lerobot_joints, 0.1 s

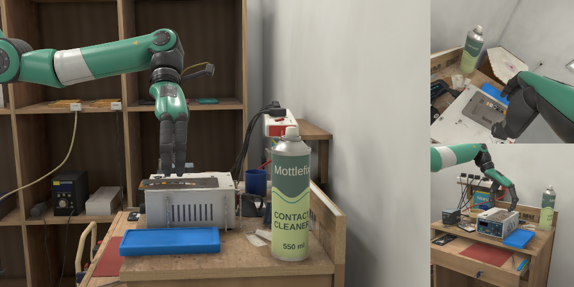R joints -39 38 61 -37 -93 79, 697 335 139, 1 -1 -100, 71 -71 1, 72, tips 21 12 153, 30 104 155, 6 104 154. Camera 1382 -284 340, -67 72 -18, 74 68 -2
{"j1.pos": -38.7, "j2.pos": 38.0, "j3.pos": 61.2, "j4.pos": -37.3, "j5.pos": -93.5, "j6.pos": 79.3, "grip.pos": 60, "thumb_x.pos": 21.4, "thumb_y.pos": 11.7, "thumb_z.pos": 153.4, "index_x.pos": 29.8, "index_y.pos": 103.9, "index_z.pos": 155.0, "middle_x.pos": 5.8, "middle_y.pos": 104.3, "middle_z.pos": 154.4}

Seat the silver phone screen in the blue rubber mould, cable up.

{"j1.pos": -38.7, "j2.pos": 38.0, "j3.pos": 60.5, "j4.pos": -37.3, "j5.pos": -92.9, "j6.pos": 79.9, "grip.pos": 61, "thumb_x.pos": 21.5, "thumb_y.pos": 11.5, "thumb_z.pos": 153.4, "index_x.pos": 29.8, "index_y.pos": 104.1, "index_z.pos": 155.0, "middle_x.pos": 5.9, "middle_y.pos": 104.7, "middle_z.pos": 154.2}
